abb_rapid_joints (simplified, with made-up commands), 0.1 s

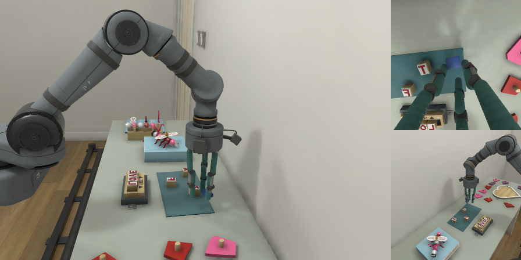R joints 33 -42 36 96 -15 57 135, 583 -23 61, 1 0 -100, 64 -77 1, 35. Torso joints 653. Camera 419 -780 508, 17 93 -32, 99 -16 5
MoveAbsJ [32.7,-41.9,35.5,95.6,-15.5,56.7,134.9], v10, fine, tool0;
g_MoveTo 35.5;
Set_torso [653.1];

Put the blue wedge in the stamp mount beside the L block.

MoveAbsJ [31.4,-45.2,28.4,101.7,-21.6,60.2,134.7], v300, fine, tool0;
g_MoveTo 34.4;
